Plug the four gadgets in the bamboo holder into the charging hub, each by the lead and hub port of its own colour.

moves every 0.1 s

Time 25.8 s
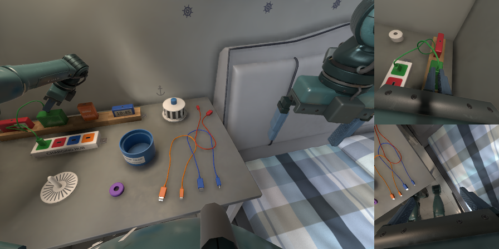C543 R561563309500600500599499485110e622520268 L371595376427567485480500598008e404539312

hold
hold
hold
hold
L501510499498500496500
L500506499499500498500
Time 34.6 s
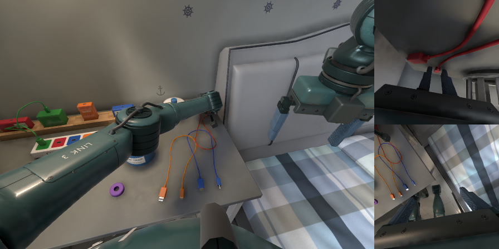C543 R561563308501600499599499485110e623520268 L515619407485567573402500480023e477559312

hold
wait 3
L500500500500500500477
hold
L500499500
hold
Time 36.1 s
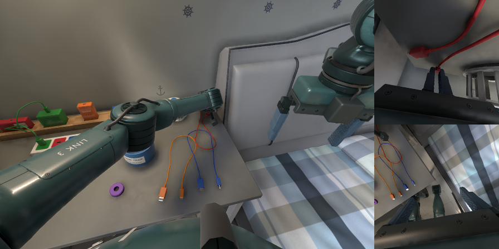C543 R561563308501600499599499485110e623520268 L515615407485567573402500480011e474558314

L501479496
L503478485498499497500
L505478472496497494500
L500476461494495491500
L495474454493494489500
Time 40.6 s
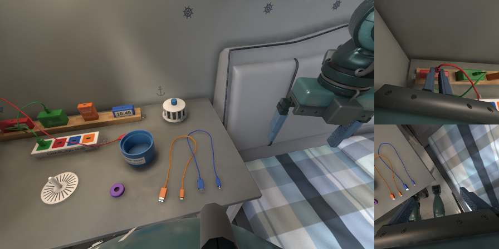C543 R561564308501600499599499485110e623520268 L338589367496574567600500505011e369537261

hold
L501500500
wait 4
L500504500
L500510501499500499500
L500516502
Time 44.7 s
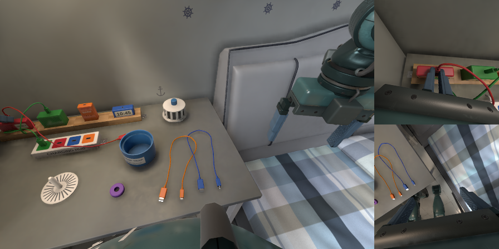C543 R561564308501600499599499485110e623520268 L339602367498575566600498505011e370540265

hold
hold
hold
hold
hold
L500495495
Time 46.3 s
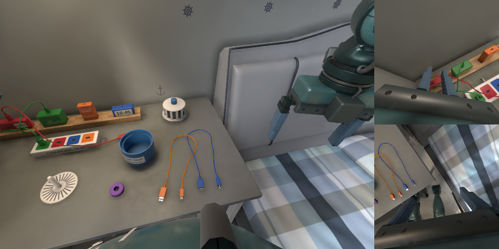C543 R561563308501600499599499485110e623519268 L348573367503563577586537466024e367534252

L529485509510525519500
L530488508511525519500
L531491506511526519500
L532493506512526519500
L533495505513526519500
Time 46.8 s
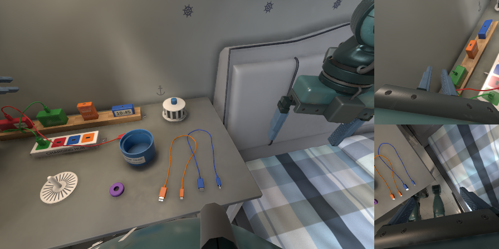C543 R561563308501600499599499485110e623520268 L367567371524550583540573445024e367534251

L534497505513525519500
L533499504513525518500
L534501503514526518500
L534503502515525518500
L535505501515524519500
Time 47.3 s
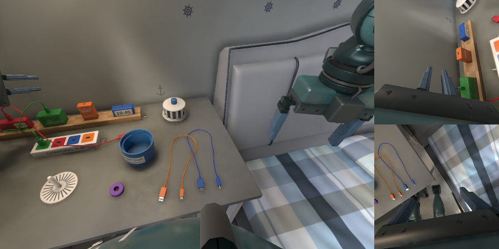C543 R561563308501600499599499485110e623520268 L385568373547540578490591459024e368536255

L535506500515524519500
L533507500516524518500
L533509500516524518500
L533511499516524519500
L533513497517523519500
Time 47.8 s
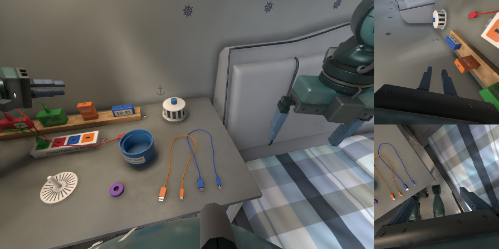C543 R561563308501600499599499485110e623520268 L403572372566539564449586501024e369537262

L532515496517522519500
L531517496517522519500
L531518496517522520500
L531520495517521520500
L530522494517521520500e503501513
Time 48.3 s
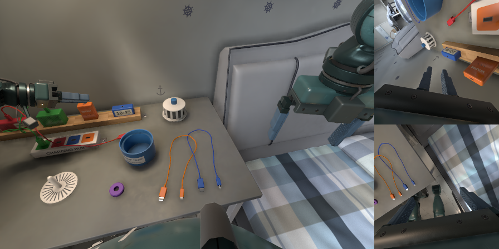C543 R561563308501600499599499485110e623520268 L420582369574546549433557548024e371539269

L529525493517521521500e504500513
L527528492517520521500e504501511
L525532489517519521500
L522535487516518520500
L519535487514516518500
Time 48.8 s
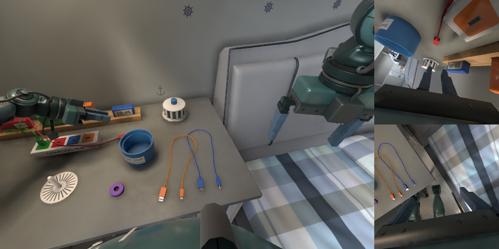C543 R561563308501600499599499485110e623520268 L433599364570560538445512582024e373541274

L512528490510511513500
L507518493506506508500
L502509496502503504500
hold
L499500500500500500500
hold
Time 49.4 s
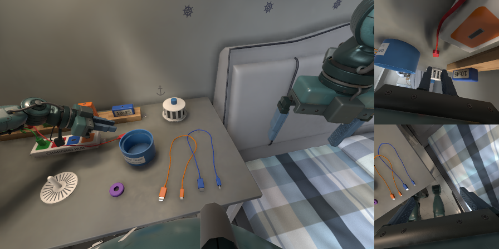C543 R561563308501600499599499485110e623520268 L436605361567564537452500588024e373542276

hold
hold
L503505500499497501507
L506511501498495503500
L510517501497494504500
L512521501497493505500
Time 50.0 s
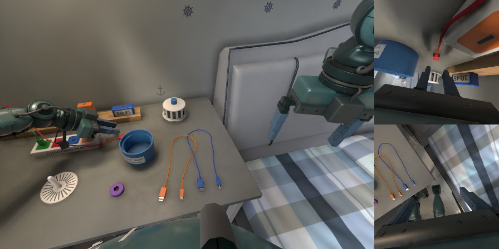C543 R561563308501600499599499485110e623520268 L438610361562567539446500584031e374542277

L510520501498494504500
L506517501499496502500
L503514501
L501512501
L501506501
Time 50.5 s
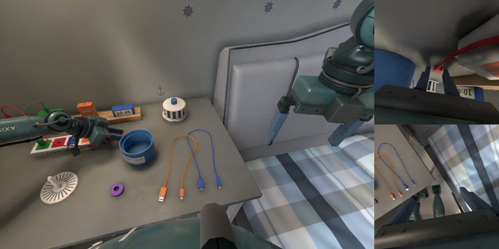C543 R561563308501600499599499485110e623520268 L441618362557571542441500581031e376544281

hold
hold
hold
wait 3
L500500500499500500470
hold
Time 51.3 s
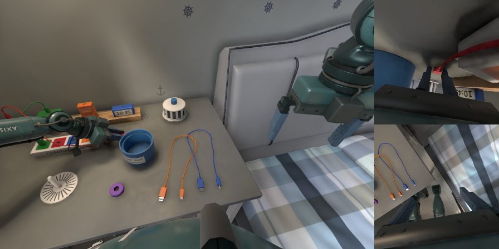C543 R561563308501600499599499485110e623520268 L441619362557571541441500581021e377544282

hold
hold
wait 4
L500495500
L500488500
L499482500
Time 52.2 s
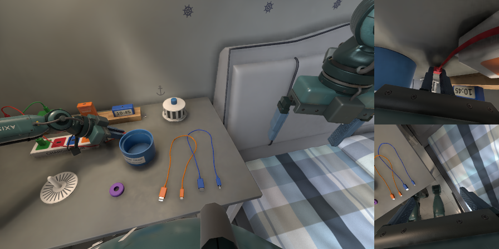C543 R561563308501600499599499485110e623520268 L441616362557571541441500581017e376543281

L499479500501501501500
L498473501503506506500e497489496
L494468502504511512500e498487498
L488467499506516517500e497488495
L481470494507519520500e495491492
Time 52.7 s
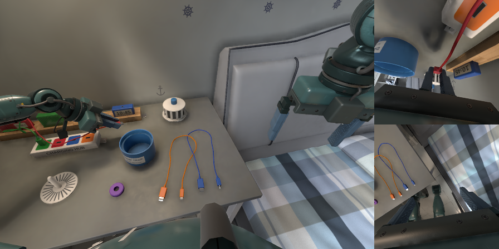C543 R561564308501600499599499485110e623520268 L438602362552577538455487588017e374538278

L477475491508521522500e495493490
L475480489508522522500e496495489
L473486487508522522500e496496488
L472488486508522522500
L472492486508521522500
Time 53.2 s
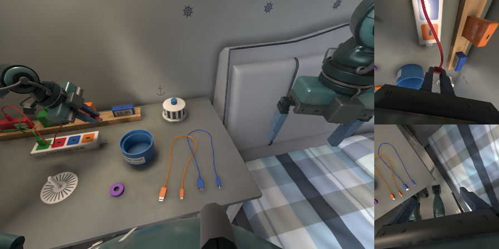C543 R561564308501600499599499485110e623520268 L425592356532589534503463593017e372535272

L471495486508521523500
L471497486508521523500
L471498486508521522500
L471500486508521522500
L471503486508521522500
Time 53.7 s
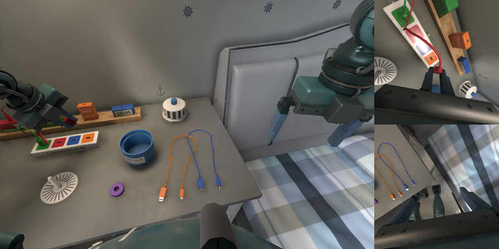C543 R561564308501600499599499485110e623520268 L409590349509591540554462575017e368537260

L472506486508521522500
L473508487508522523500e498506472
L474511489507521523500e499509472
L476513491508521522500e500507474
L480516494507519520500
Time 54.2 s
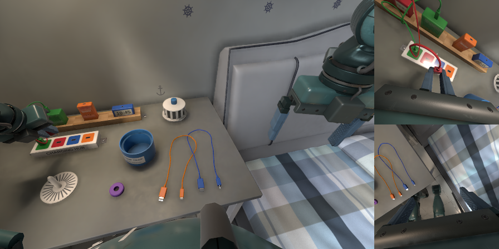C543 R561563308501600499599499485110e623520268 L394594343491584554589483541017e367540246

L483519496506517517500
L490517499505512513500
L494513500503507508500
L498507501501504503500
hold
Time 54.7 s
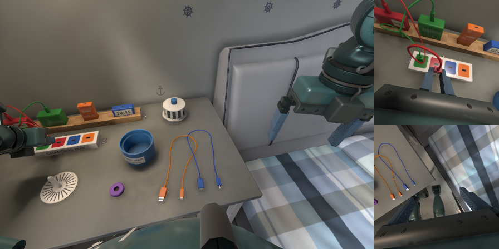C543 R561563308501600499599499485110e623520268 L389602342486577562598500522017e367539241

L500500500500500500500
hold
hold
L499502504
L498505510
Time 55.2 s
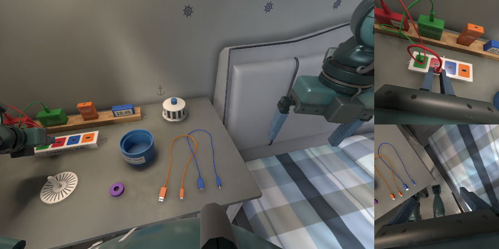C543 R561563308501600499599499485110e623520268 L389602342486577562598500521017e367539242

L496507515
L495509517
L496509513
L498509507500500501500
hold
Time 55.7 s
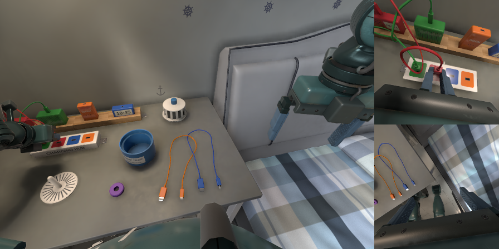C543 R561563308501600499599499485110e623520268 L387607349486577562598501522017e367539250

L500502500
hold
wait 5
L500501500
L500504500
L500506499
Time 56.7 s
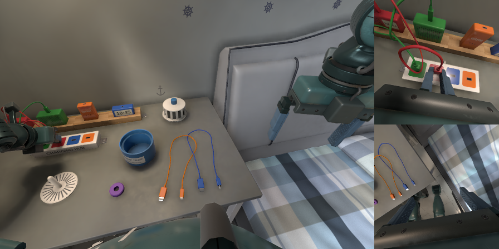C543 R561563308501600499599499485110e623520268 L387608349486577562598501521017e367539250

L500506498
L500506497499500500500
L499510495497499500500
L499515493495499499500
L499518490494498499500
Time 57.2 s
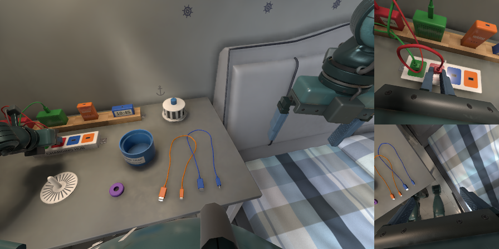C543 R561564308500600499599499485110e622520268 L387610349485577562598501522017e367539251

L499520488493498499500
L498520488
hold
hold
L499515489
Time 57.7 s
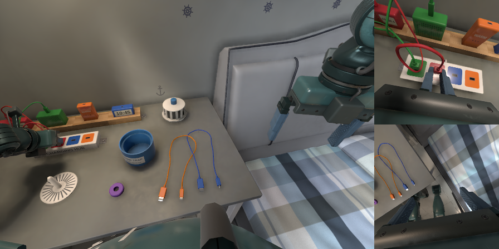C543 R561564308500600499599499485110e622520268 L387611349485577562598501522017e367539252

L499510493496499500500
L500504497498500500500
L500501499499501500500
L500498501500501500500
hold
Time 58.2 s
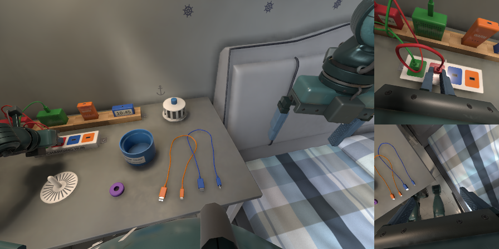C543 R561563308501600499599499485110e623520268 L387611349486577563598501521017e367538252

hold
hold
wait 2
L500498500501500500513
L500499500500500500500
hold
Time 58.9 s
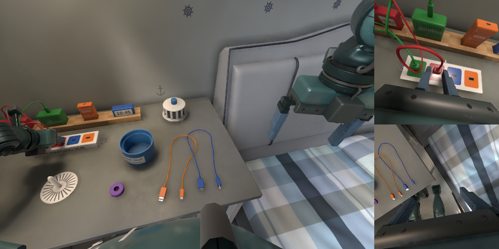C543 R561563308501600499599499485110e623520268 L387611349486577562598501521030e367538252

hold
hold
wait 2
L501496496
L502490491
L503483486
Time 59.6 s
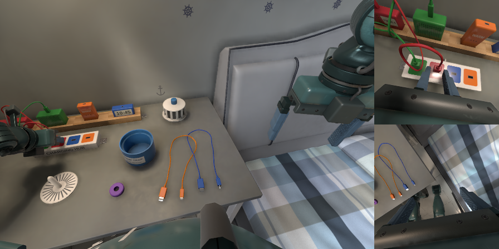C543 R561563308501600499599499485110e623520268 L388609347486577562598501521030e367538249

L505480483e501503479
L510475483495500499500e500504482
L519473482489500497500
L533474481484500495500
L546478481481501494500
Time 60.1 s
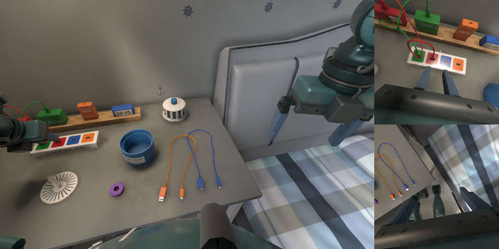C543 R561563308501600499599499485110e623520268 L396596338489585551598500521030e367539244

L555483483480502494500
L558489486480501494500
L560493488480501494500
L561495489480502494500
L560498489481502495500e520489557
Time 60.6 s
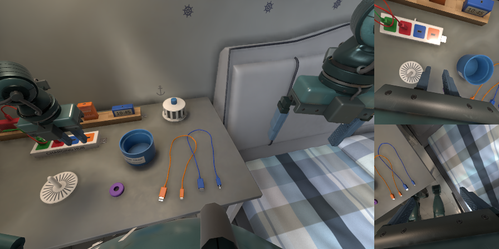C543 R561563308501600499599499485110e623519268 L427590330499598518598497519030e371535270

L560500490481502495500e525488557
L559501492482502496500e530491555
L559503492482503496500e536493553
L559504492482503496500
L558504493482502496500
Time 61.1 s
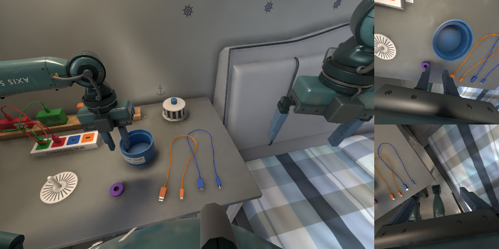C543 R561563308501600499599499485110e623520268 L458590325506598483599497516030e389531299

L558506493482502497500
L559507493482503497500
L558508494482503497500
L557510494481503497500e557516528
L556513494481503498500
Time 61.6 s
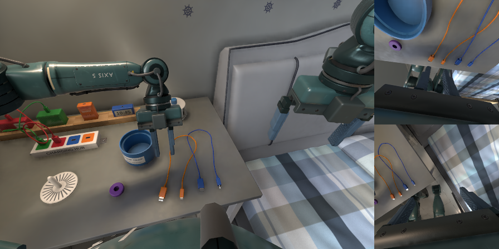C543 R561564308501600499599499485110e623520268 L490595321509586450599498513030e417537318

L555515494481503498500
L549519495480503499500
L540521496481502499500
L524520497485501499500
L510515498490501499500
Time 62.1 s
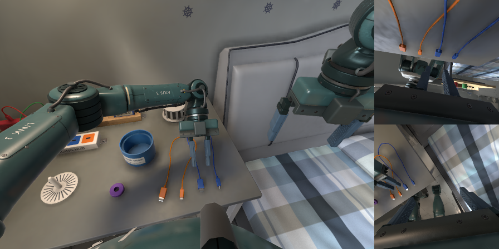C543 R561564308501600499599499485110e623520268 L512604318507564423600500509030e446552321

L502508499
L500503500
hold
hold
hold
L499504496
